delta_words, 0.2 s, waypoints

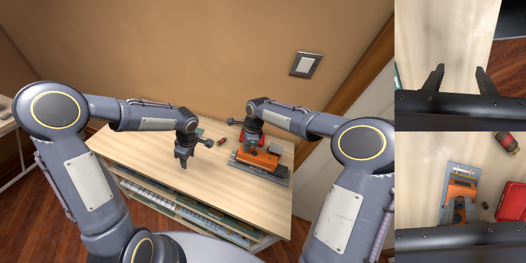R 215 569 446, 0 100 0, 11 0 99, 16. L -39 566 380, 0 100 0, -42 0 -91, 57. Base. Camera 682, 0 72 69, 100 0 0

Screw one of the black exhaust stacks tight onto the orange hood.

R right 0 cw 1 open 13 L right 0 B500500500
